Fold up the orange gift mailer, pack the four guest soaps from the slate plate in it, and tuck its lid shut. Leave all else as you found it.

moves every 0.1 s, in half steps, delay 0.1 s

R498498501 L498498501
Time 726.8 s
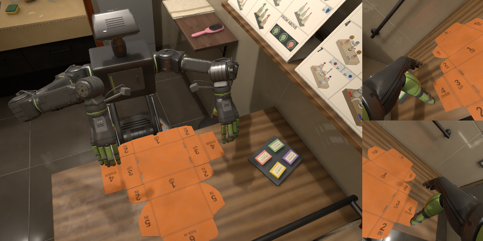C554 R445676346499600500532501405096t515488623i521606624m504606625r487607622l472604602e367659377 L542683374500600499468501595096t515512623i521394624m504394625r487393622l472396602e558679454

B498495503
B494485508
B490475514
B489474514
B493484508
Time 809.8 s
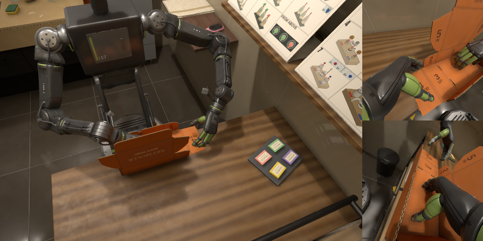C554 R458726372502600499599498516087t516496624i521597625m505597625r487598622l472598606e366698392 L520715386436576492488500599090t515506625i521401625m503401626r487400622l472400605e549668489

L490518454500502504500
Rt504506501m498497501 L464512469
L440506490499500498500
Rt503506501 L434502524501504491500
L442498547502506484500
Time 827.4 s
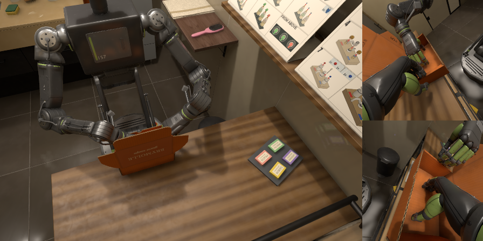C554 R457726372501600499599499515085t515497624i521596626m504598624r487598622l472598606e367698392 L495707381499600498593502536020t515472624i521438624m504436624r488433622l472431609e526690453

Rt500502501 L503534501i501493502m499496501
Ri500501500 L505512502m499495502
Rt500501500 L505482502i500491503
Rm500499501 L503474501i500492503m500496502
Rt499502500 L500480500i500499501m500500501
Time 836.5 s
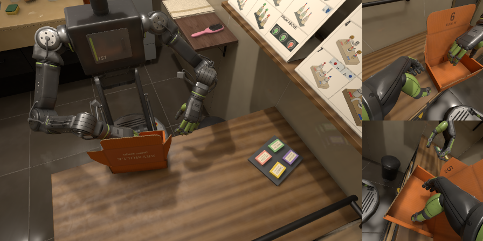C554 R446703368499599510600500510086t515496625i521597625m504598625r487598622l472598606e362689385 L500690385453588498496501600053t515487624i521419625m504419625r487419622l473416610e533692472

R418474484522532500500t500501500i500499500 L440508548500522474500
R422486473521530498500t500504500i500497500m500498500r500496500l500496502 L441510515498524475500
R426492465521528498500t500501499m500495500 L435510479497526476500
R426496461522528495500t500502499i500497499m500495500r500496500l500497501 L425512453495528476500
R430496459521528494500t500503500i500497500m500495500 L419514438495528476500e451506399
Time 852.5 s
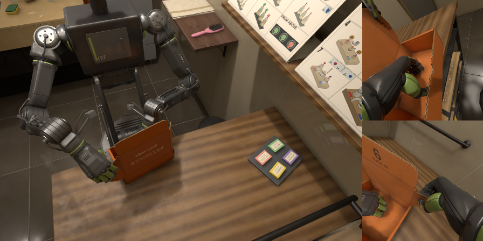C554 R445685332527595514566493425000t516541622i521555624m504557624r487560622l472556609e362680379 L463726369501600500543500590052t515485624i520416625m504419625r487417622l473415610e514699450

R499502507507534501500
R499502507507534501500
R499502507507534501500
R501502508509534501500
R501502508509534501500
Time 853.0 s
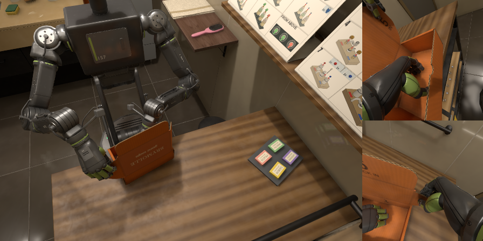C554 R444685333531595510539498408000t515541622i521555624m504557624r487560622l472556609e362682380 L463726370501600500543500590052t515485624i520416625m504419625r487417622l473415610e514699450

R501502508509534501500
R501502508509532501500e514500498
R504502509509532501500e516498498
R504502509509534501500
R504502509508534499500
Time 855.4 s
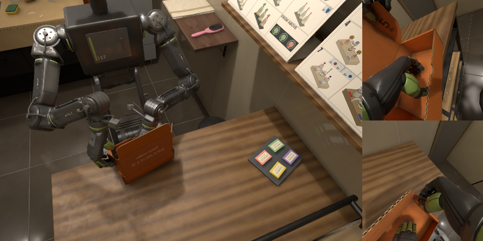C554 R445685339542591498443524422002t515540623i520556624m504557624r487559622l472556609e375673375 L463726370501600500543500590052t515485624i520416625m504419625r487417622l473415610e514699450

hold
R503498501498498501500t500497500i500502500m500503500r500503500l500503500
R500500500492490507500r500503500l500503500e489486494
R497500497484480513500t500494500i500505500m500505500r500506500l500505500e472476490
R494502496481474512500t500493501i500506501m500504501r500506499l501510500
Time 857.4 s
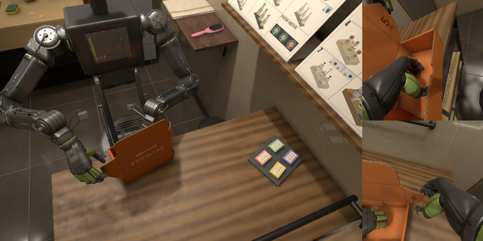C554 R435687332546588513532497405044t515518624i521576625m504576625r487577621l472579609e339669381 L463726370501600500543500590052t515485624i520416625m504419625r487417622l473415610e514699450

R479506480506470487500e487494505
R485506478507472486500i500501500m500501500l500501500
R497506467513474484500t500499500
R512506454517476482500
R521506446518480480500
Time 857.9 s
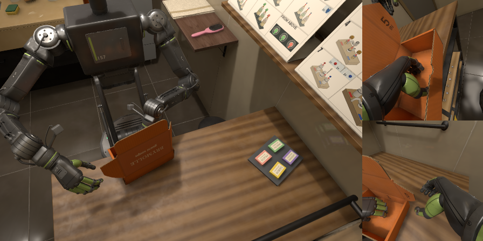C554 R430689326551580532556498417046t515516624i521578625m504578625r487578621l472580609e338669381 L463726370501600500543500590052t515485624i520416625m504419625r487417622l473415610e514699451

R528506441518484482500
R523504456514490488500
R512502482507496495500
hold
hold
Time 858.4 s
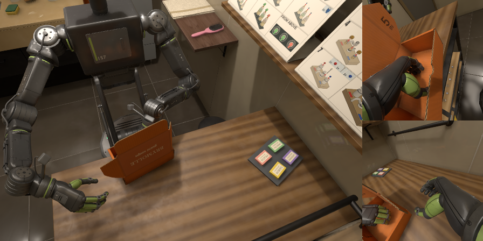C554 R435690315555567549566500425047t515516624i521578625m504578625r487578621l472580609e357669374 L463726369500600500543500590052t515485624i520416625m504419625r487417622l473415610e514699450

hold
hold
hold
hold
R535498516504500494500t500499500i500501500m500501500r500502500l500501500
R563498533507502491500t500498500l500502500
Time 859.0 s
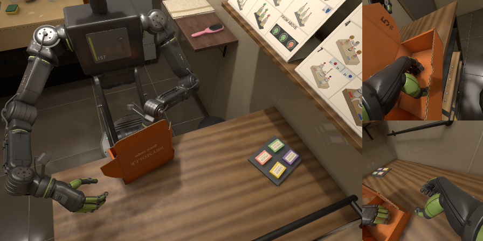C554 R435690315556567549566500424047t515516624i521578625m504578625r487578621l472580609e356669374 L463726369501600500543500590052t515485624i520416625m504419625r487417622l473415610e514699450

R557500535508502493500i500501500
R529502529
R501504539501500497500
R483508550
R485508554e446516522
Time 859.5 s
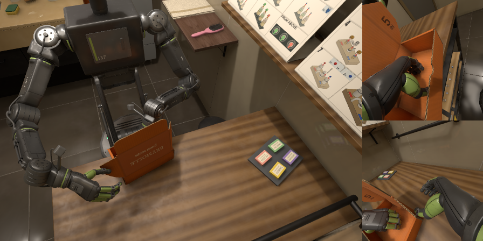C554 R444690325560562551565500424049t515515624i521579625m504579625r487579621l472582609e356674377 L463726369501600500543500590052t515485624i520416625m504419625r487417622l473415610e514699450

R499508552t501499500
R517504547500502500500
R532500541500506500500t501500500r500498500l500498500
R543496532500508500500t502505500i500497500m500499500
R545492525500510500500t502509500i500495500m500498500
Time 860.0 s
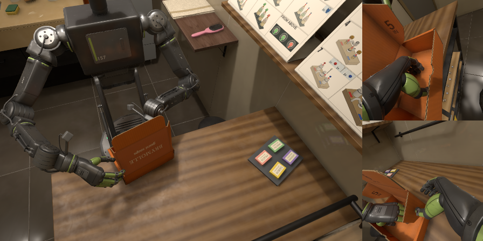C554 R447692337561562549563500422048t513516624i521579625m504579625r487579621l472581609e346678381 L463726369501600500543500590052t515485624i520416625m504419625r487417622l473415610e514699450

R532494515t503512499i500494500m500496500
R515496505t502496501i500501500m500499500
Rt502491501
Rt502489501
Rt502494500
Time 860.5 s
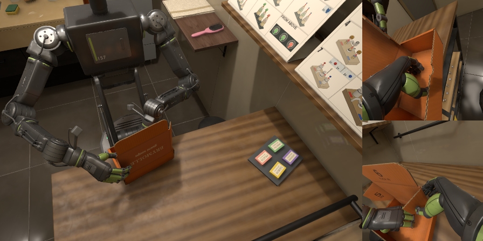C554 R452691340563562547560500420045t514517624i521577625m504577625r487578621l472580609e348678381 L463726369501600500543500590052t515485624i520416625m504419625r487417622l473415610e514699450

hold
Rt502499500
hold
R503500501t502501500
R504500500t502502500
hold
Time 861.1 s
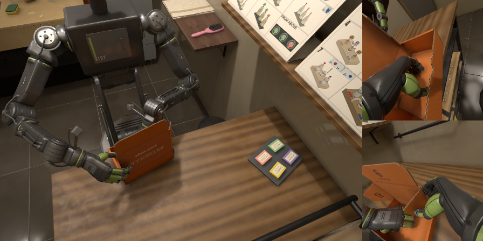C554 R452691340563562547560500420049t515513624i521577625m504577625r487578621l472580609e348678381 L463726369501600500543500590052t515485624i520416625m504419625r487417622l473415610e514699450

Rt502503501
R503500501t502503501
Rt502504500
hold
hold
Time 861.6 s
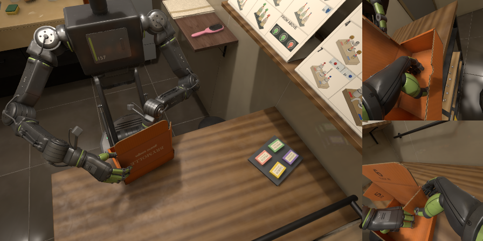C554 R452691340563562547560500420046t516516625i521577625m504577625r487578621l472580609e348678381 L463726369501600500543500590052t515485624i520416625m504419625r487417622l473415610e514699450

R510498503501502502500t500501500i500497500m500497500r500497500l500496500
R517498506500504500500t500505500i500498500m500499500r500494500l500494500
R520498507500504500500t500508499i500497500m500499500
R517500504
R514498503500504500500t501507499i500496500m500498500r500497500l500497500
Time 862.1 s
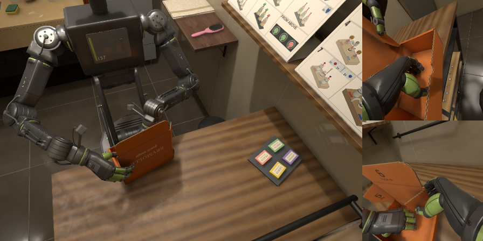C554 R455691340564562546558500419039t515521624i521574625m504575625r487572621l472575609e349678381 L463726369501600500543500590052t515485624i520416625m504419625r487417622l473415610e514699450

R513498501m500497500l500497500
R512498502500504500500t501506499i500496499m500496499r500497500l500497500
R511498500t501506499i500497499m500496499r500497500l500497500
R511498500500502500500t501507499i500496499
R511498500500502500500t501507499i500496500m500497500r500498500l501498500
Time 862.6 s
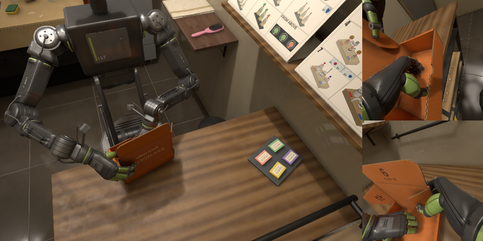C554 R458690340565562544556500417027t515527623i521569624m504571624r487568621l472570609e350678380 L463726369501600500543500590052t515485624i520416625m504419625r487417622l473415610e514699450

R510498498500502500500t501507499i500496500m500497500r500498500l501498500
R508498499500502500500t501507499i500497500m500497500r500498500l500497500
R504498498t502506499i500497500m500497500r500497500l500497500
Rt502506499i500497500m500497500r500497500l500497500
R502498499i500497500m500497500r500497500l500497500
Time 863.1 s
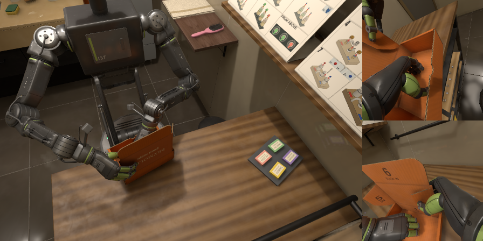C554 R459690340566562543555500417015t515534622i521564624m504566624r487564621l472566609e352678380 L463726369501600500543500590052t515485624i520416625m504419625r487417622l473415610e514699450

Rt501505499i500497499m500497500r500497500l500497500
Rt501505499i500497499m500497500r500497500l500497500
Rt501505499
Rt501505499i500497500m500498500r500498500l500498500
Rt501505499
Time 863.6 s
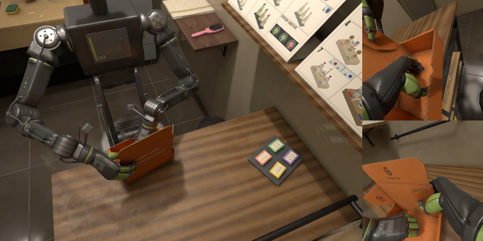C554 R459690340566562543555500416009t515538622i521560624m504562624r487560621l472562609e352678380 L463726369501600500543500590052t515485624i520416625m504419625r487417622l473415610e514699450

Ri500496500m500498500r500498500l500498500
Rt501505499m500498500r500498500l500498500
Rt501506498i500496499m500498500r500497500l500498500
Rt501507498i500496499m500498500l500498500
Rt501506499i500497499r500499499 L507530512
Rt500502500i500499500m500500499r500500499l500501500 L509500511509496496500t500504501i501501501m500498501r500499500l500499500
R500500500t500499500i500501500m500501500r500501500l500502500 L512466513507490497500t500505501i501500501m500497501r500498500l500498500
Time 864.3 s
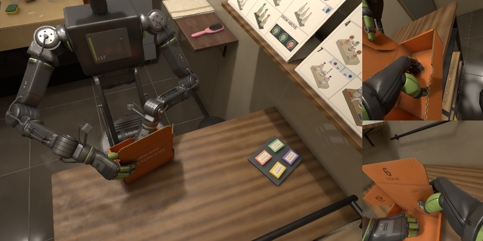C554 R459690340566562543555500416006t515538623i521559625m504559625r487558622l472558609e352678380 L463725370501600500543499590054t515486624i520415625m504418625r487417622l473415610e514699450

R492500497499498503500t500497499i500503500m500504500r500503500l500504500 L510426513503484501500t500505500i501500500m500498500r500497500l500497500
R483498494498496505500t500500499i499500500m500501500r500500501l500501500 L508398520499480507500i500499500m500498500
R473498492496496506500t500499500i500501500m500502500r500502500l500502500 L506400532500476511500
R467498488494494507500t500495500i500506500m500506500r500508500l500508500 L510414541501472513500t500499500m500501500r500502500l500502500
R460500482493492509500t500486501i500514500m500512501r500517500l499514500 L520438555502470514500t500494500i500502500m500502500
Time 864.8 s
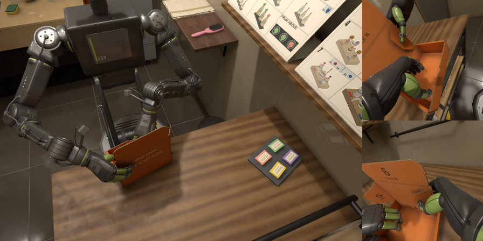C554 R455690338562565544557500418013t515534623i521562625m504562624r487561622l472562609e350677380 L465705375495600501526500597062t515492624i521415626m504415625r487414622l473412610e516696448

R453500480492490512500t500489501i500510500m500506501r501509500l500508500 L529458566503470518500t500497500i500503500m500503500r500503500
R449502486488488513500t500483501i500512500m500509501r501509499l501510500 L539470575505472522500t500496500i500501500m500501500l500501499
R447502496487484516500t500493500i500504500m500505500r500503499l501506500 L548476580503472523500t500499500i500502500m500502500r500502500l500502500
R440504511484480519500t500494500i500505500m500507500r500506500l501508500e468476502 L553480573501472523500t500497500
R439504531480478521500t500498500i500503500m500505500r500505500l500505500e456476509 L558484558502474525500t500499500i500503500m500502500l500502500
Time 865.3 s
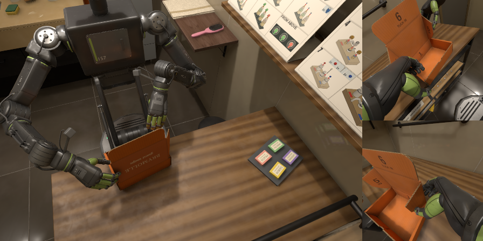C554 R441692334548576544567500425046t515516624i521578625m504576625r487577621l472578609e346673379 L474695393476597498498501600054t515487624i521418626m504418625r487418622l473415609e522698459

R446500559478478520500t500497500i500503500m500504500l500504500e447480517 L567486538500476526500t500496500i500501500r500501500
R454498583478480520500t500497500i500503500m500504500r500503500l500503500 L577488519498478527500t500501500r500502500l500502500
R461496602480482519500 L586492500497480529500t500501500i500501500m500501500
R470496607479484517500r500502500l500502500 L589494486495480530500
R492496592479482517500r500501500 L582494469492480529500e488512524
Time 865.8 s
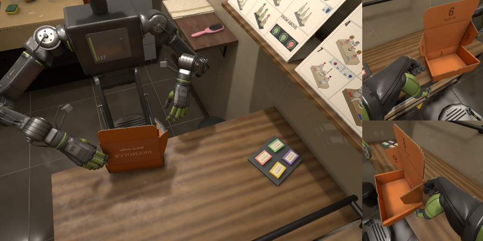C554 R427692353526591533579500439055t515512624i521582625m504582625r487582622l472584609e331667385 L493692399453588489477500597051t515486624i521420626m504420625r487420622l473418609e528699482

R517500575477480518500 L570498454490480528500
R554506560476478516500 L559502433490482528500
R584512552477476513500 L551502417490482528500
R597518543479474511500 L536502414489486526500
R596524530480472508500 L517502424489488522500
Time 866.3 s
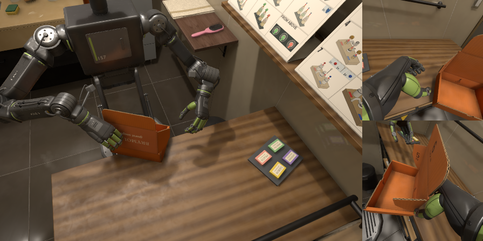C554 R438695370507599515590500456056t515511624i521582625m504582625r487583622l472585609e337668381 L510691382435571472461500592051t515486624i521420626m504420625r487420622l473418609e524702481

R595532505483472507500 L480500441493492516500
R590542483486474508500 L452498457495498509500
R571560473490480508500 L458496476
R550580473492486507500
R529590482495494504500e530526510
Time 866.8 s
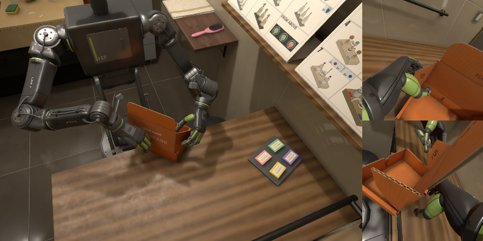C554 R461708368497600503597504477056t515511624i521582625m504582625r487583622l472585609e363673375 L505691369429562467458500591051t515486624i521420626m504420625r487420622l473418609e518705470

R513588490496498502500
R502574495
R498558501
R496540502
R494530502
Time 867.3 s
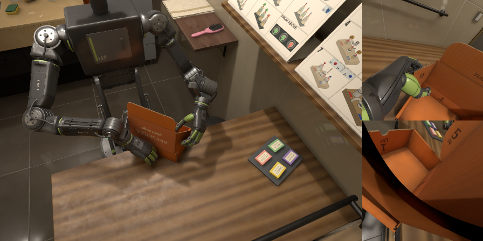C554 R464726366496600501598504479054t515511624i521581625m504580625r487583622l472585609e367680378 L505691369429562466457500590051t515486624i521420626m504420625r487420622l473418609e518705470

R492532501
R492530501i500503501m501504501
Ri500504501
Ri500505501m501506501
Ri500506502m500506502
Rm500506502
R490530502502500510500i500507502m500506502 L502500499
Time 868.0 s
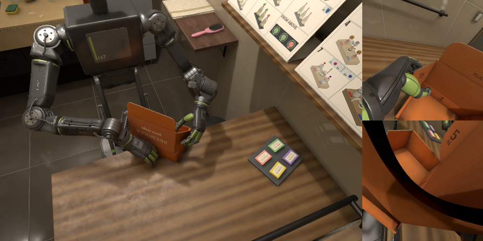C554 R465727366499600500598501479054t515511624i521579625m504580624r487583622l472585609e367681379 L504691369429562466457500590051t515486624i521420626m504420625r487420622l473418609e518705470

Ri500508501 L504500498
Rm500506501
Ri500509501
hold
Ri499510500
Rm499503501 L504502494496496502500t500498500i500502500m500501500r500503500l499504500
